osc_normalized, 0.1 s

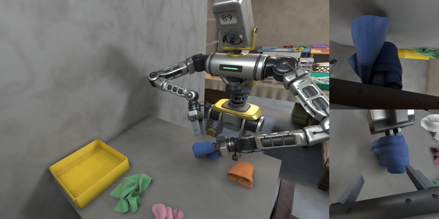R 319 -47 114, 36 47 -80, 86 17 48, 98. L 378 11 78, 36 -87 -34, 93 33 13, 4. Base. Camera 943 330 637, -63 -63 -45, -68 73 -8

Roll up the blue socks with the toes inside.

[0.050, -0.001, 0.028, -0.031, 0.070, 0.025, -0.77, 0.000, 0.000, 0.000, 0.000, 0.000, 0.000, 1.00, 0.000, 0.000, 0.000]
